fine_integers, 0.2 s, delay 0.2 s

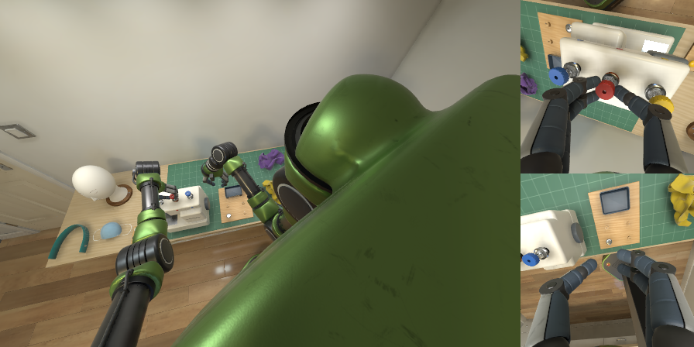R 486 -241 1096, 0 0 -100, -70 -71 0, 28, tips 0 -23 146, 12 22 147, -12 22 147. L 643 -60 1040, -13 -21 -97, 55 80 -25, 17, tips 0 17 144, 12 -17 146, -12 -17 146. Base. Camera 78 -54 1832, 33 -41 -85, -78 -62 0
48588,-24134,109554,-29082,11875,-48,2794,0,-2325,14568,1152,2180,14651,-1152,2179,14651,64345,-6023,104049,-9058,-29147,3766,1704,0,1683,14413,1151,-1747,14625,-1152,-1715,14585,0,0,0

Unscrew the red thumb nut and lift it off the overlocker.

48582,-24159,109551,-29076,11873,-50,2801,0,-2305,14586,1152,2232,14664,-1151,2232,14663,64131,-6038,104143,6443,-31012,3820,210,0,-281,13542,1152,-57,13918,-1152,-169,13987,-5,0,-4
